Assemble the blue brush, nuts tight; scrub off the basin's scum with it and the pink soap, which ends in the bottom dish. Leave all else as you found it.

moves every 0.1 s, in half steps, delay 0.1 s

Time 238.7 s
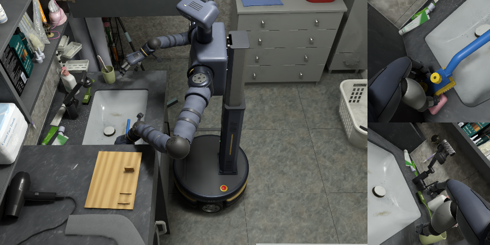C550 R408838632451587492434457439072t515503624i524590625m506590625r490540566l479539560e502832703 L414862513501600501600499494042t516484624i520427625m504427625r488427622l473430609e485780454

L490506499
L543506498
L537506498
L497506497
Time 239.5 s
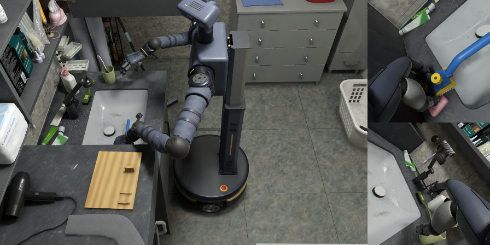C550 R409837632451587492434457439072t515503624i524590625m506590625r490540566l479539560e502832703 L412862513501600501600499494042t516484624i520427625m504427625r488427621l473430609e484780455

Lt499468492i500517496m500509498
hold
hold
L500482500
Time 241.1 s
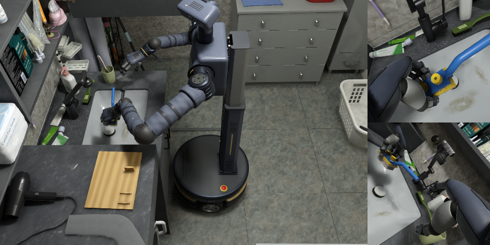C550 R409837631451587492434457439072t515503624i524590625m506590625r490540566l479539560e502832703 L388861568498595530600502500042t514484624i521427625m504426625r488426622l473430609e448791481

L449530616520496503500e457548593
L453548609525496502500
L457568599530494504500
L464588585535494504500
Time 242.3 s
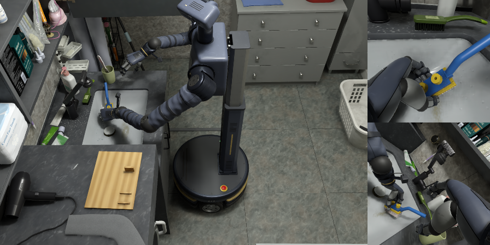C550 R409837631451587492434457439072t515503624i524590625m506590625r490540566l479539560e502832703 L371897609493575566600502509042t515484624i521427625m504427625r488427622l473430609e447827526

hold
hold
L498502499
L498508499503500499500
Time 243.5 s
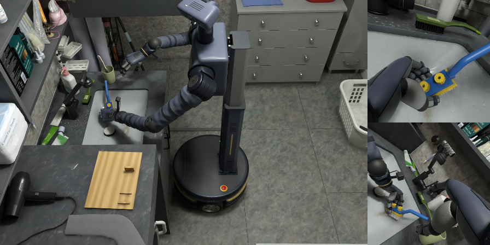C550 R409837631451587492434457439072t515503624i524590625m506590625r490540566l479539560e502832703 L371897613494560580600501507042t516484624i521427625m504427624r488427621l473430609e452832530

L501506490475496500500t500467491m500508498
L499508478469498498500
L500508483
L504504501504502499500
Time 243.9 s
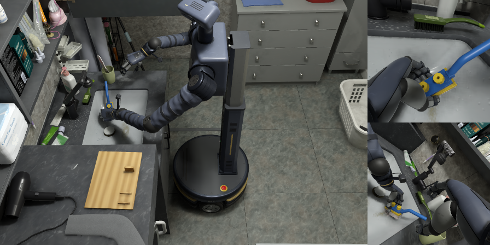C550 R409837632451587492434457439072t515503624i524590625m506590625r490540566l479539560e502832703 L371897611493572569600502509042t516484624i521427625m504427624r488427622l473430609e449830528

L507504515523504500500
L509504518532504500500
L509502512519504500500
L506504500494500500500
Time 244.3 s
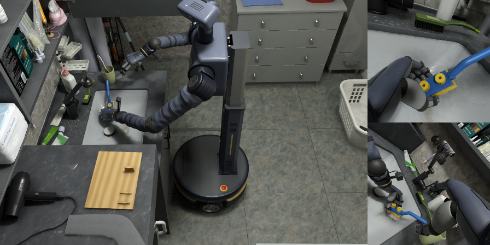C550 R409837631451587492434457439072t515503624i524590625m506590625r490540566l479539560e502832703 L372897613494560580600501507042t515484624i521427625m504427624r488427622l473430609e452833529

L506504489475500498500
L507506479470500496500
L506504483484502498500
L507502505506502502500
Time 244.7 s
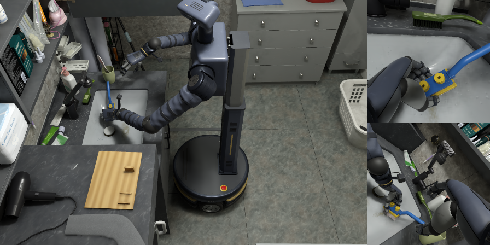C550 R409837632451587492434457439072t515503624i524590625m506590625r490540566l479539560e502832703 L373898610495572569600501506042t515484624i521427625m504427624r488427622l473430609e449829526

L509502518525502502500
L508502520534504501500
L506502513519504500500
L506502502494502500500
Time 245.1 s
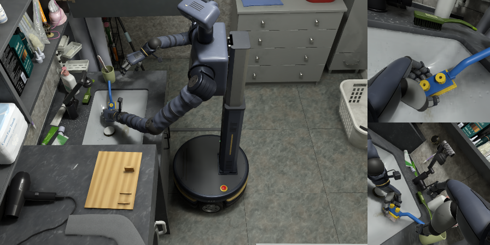C550 R409837631451587492434457439072t515503624i524590625m506590625r490540566l479539560e502832703 L375898613496560580600501504042t515484624i521427625m504426624r488427622l473430609e452833527

L507504492475500500500
L507506481471500498500
L507504486484502498500t500468492i500517496m500509499r500505498
L508502503504502499500
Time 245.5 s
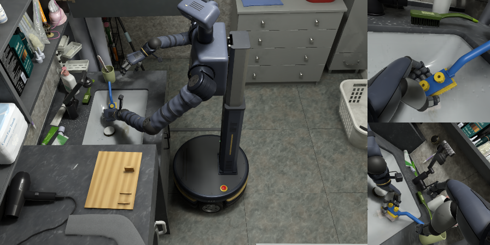C550 R409837632451587492434457439072t515503624i524590625m506590625r490540566l479539560e502832703 L376898611497572570600501504042t516483624i521426625m504426624r488427622l473430609e450830525

L509502518523504502500
L507504522533504503500
L506504513
L508502503494500500500t499468492i499517496r501503499
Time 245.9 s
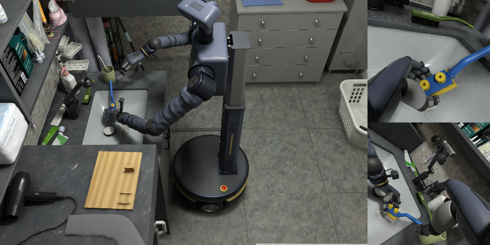C550 R409837631451587492434457439072t515503624i524590625m506590625r490540566l479539560e502832703 L377898613498560580600501502042t516483624i522426625m503427625r487428621l473430609e453833526

L505502498481500500500
L503502497487500500500
hold
hold
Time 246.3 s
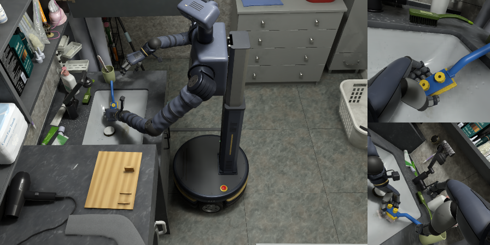C550 R409837631451587492434457439072t515503624i524590625m506590625r490540566l479539560e502832703 L378898612498566575600501502042t516483624i522426625m503426626r488427621l473430609e452832524

hold
L499502496492502499500
L502500488479504499500
L505500491484504498500
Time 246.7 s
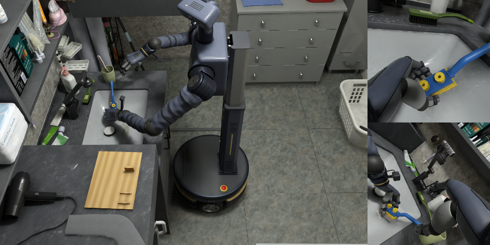C550 R409837631451587492434457439072t515503624i524590625m506590625r490540566l479539560e502832703 L378898612499569572600501501042t516483624i522426625m503426626r488427621l473430609e451831524

L508500507504504499500
L509502518523504502500t499469492i499518496m501510497
L508502520531504502500
L506504513
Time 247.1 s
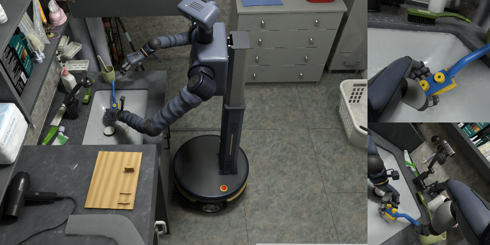C550 R409837631451587492434457439072t515503624i524590625m506590625r490540566l479539560e502832703 L380898613501565576600501499042t515483624i522426625m503426626r488426621l473430609e451831523

L505504504494502500500
L505504493475502500500
L507506481469502498500
L508506484482502498500
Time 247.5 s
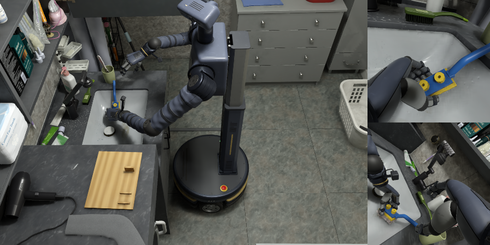C550 R409837631451587492434457439072t515503624i524590625m506590625r490540566l479539560e502832703 L381898613502569572600501497042t515483624i522426625m504426626r488426621l473430609e450830523

L508504503504502501500
L508502520521502501500
L509502522529504502500
L507504515
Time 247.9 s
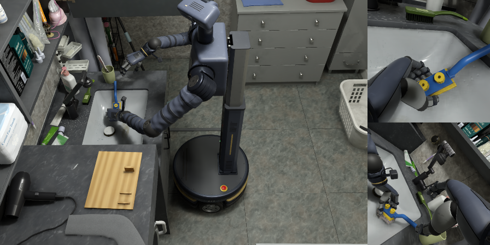C550 R409837631451587492434457439072t515503624i524590625m506590625r490540566l479539560e502832703 L382898613503565576600500496041t515483624i522426625m504426626r488426621l473430609e450830521

L508504503494502500500
L507504492475502498500
L505506480471504498500
L505506485
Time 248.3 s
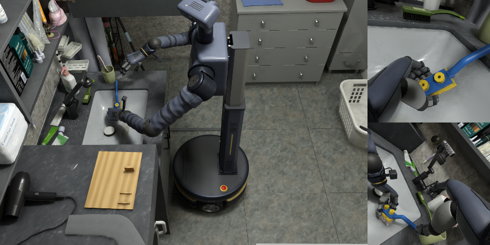C550 R409837631451587492434457439072t515503624i524590625m506590625r490540566l479539560e502832703 L383898612504569572600500494041t515482624i522425625m504427626r488426621l473430609e450829521

L507504505504502499500
L509502518521502501500
L510502520529502502500t501470492i499519496m501510496r500503500
L508504513
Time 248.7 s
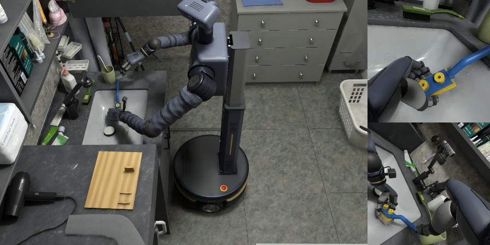C550 R409837631451587492434457439072t515503624i524590625m506590625r490540566l479539560e502832703 L384898613506565576600500493041t514482624i522425625m504427626r488427621l473430609e450829520

L507504505492502499500
L506504494475504498500
L505506480472504496500r500504499
L504504482
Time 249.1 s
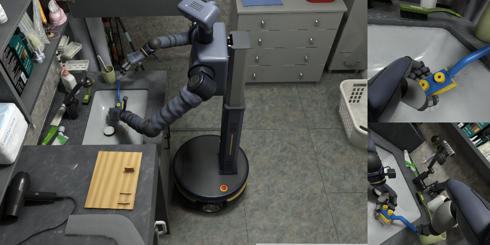C550 R409837632451587492434457439072t515503624i524590625m506590625r490540566l479539560e502832703 L386898613508569572600498491041t515482624i522425625m504427625r488427622l473430609e449828520

L503502503504500501500
L503502520522498504500
L503502522531498502500
L502504511
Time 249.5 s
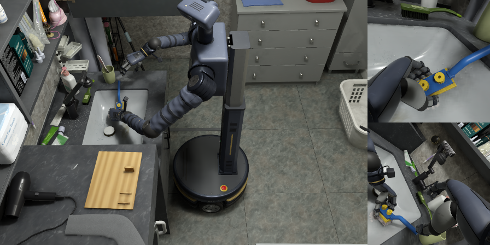C550 R409837631451587492434457439072t515503624i524590625m506590625r490540566l479539560e502832703 L386898613507565576600499492041t515482624i522425625m504427625r488428621l473430609e450829519

L501504503492500499500
L501504492475502500500
L498506480471502498500
L498506476477502498500
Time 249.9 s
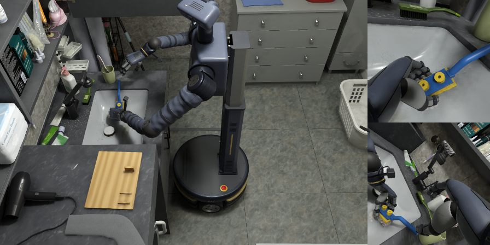C550 R409837632451587492434457439072t515503624i524590625m506590625r490540566l479539560e502832703 L386898612508569572600499491041t515482624i522425625m504427625r488428621l473430609e449829519

L498506487488502498500
hold
hold
hold
